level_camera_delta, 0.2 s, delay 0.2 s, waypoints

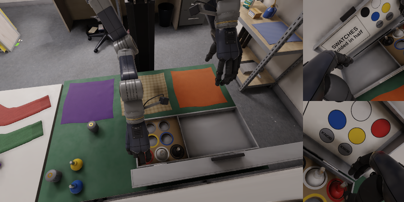R -31 553 131, 2 99 -17, 15 -17 -97, 33, tips 14 23 124, 24 71 125, 7 71 125, -10 40 66, -21 39 59. L 218 385 374, 0 100 0, -14 0 99, 96, tips 15 12 123, 21 -106 124, 4 -106 125, -13 -107 122, -28 -104 102. Base. Camera 638, -1 84 54, 100 1 0

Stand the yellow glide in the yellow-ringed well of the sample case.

R450471518500499500501t500500500i500500500m500500500r500500500l500500500 L500500500500500500500 B500500500
